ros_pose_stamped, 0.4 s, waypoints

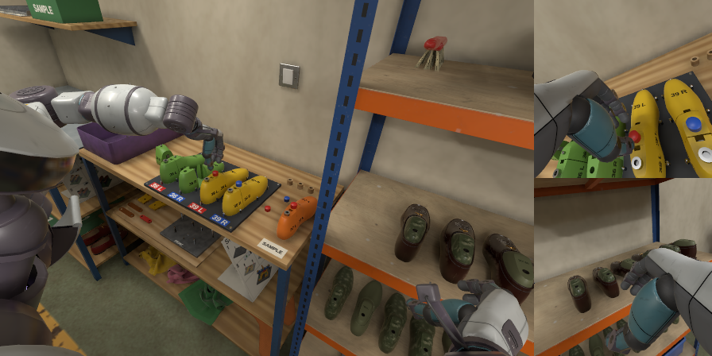R 689 -281 1082, 39 58 -72, 90 -38 19, 80, tips 21 8 153, 30 108 155, 6 108 154. L 576 458 1005, 3 3 -100, -77 -64 -4, 26, tips 21 -35 153, 30 -81 155, 6 -81 154. Base. Camera 268 -335 1514, 47 68 -57, 84 -54 4
right_pose: {position: {x: 0.6891, y: -0.2810, z: 1.0818}, orientation: {x: -0.751, y: -0.542, z: -0.354, w: 0.127}}
right_gripper: {position: 0.0795}
right_thumb: {thumb_x: 0.0215, thumb_y: 0.0081, thumb_z: 0.1531}
right_index: {index_x: 0.0298, index_y: 0.1078, index_z: 0.1547}
right_middle: {middle_x: 0.0060, middle_y: 0.1083, middle_z: 0.1544}
left_pose: {position: {x: 0.5763, y: 0.4581, z: 1.0051}, orientation: {x: -0.906, y: 0.423, z: -0.006, w: 0.017}}
left_gripper: {position: 0.0264}
left_thumb: {thumb_x: 0.0212, thumb_y: -0.0346, thumb_z: 0.1533}
left_index: {index_x: 0.0301, index_y: -0.0813, index_z: 0.1546}
left_middle: {middle_x: 0.0058, middle_y: -0.0815, middle_z: 0.1544}
base: {forward: 0.0000, left: 0.0000, turn_left: 0.000}

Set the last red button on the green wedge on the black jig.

right_pose: {position: {x: 0.6891, y: -0.2812, z: 1.0820}, orientation: {x: -0.751, y: -0.542, z: -0.355, w: 0.128}}
right_gripper: {position: 0.0796}
right_thumb: {thumb_x: 0.0218, thumb_y: 0.0080, thumb_z: 0.1531}
right_index: {index_x: 0.0298, index_y: 0.1080, index_z: 0.1548}
right_middle: {middle_x: 0.0060, middle_y: 0.1084, middle_z: 0.1544}
left_pose: {position: {x: 0.6777, y: 0.3195, z: 0.9969}, orientation: {x: -0.808, y: 0.589, z: -0.002, w: 0.002}}
left_gripper: {position: 0.0281}
left_thumb: {thumb_x: 0.0212, thumb_y: -0.0334, thumb_z: 0.1533}
left_index: {index_x: 0.0301, index_y: -0.0824, index_z: 0.1546}
left_middle: {middle_x: 0.0058, middle_y: -0.0817, middle_z: 0.1544}
base: {forward: 0.0001, left: 0.0001, turn_left: 0.000}
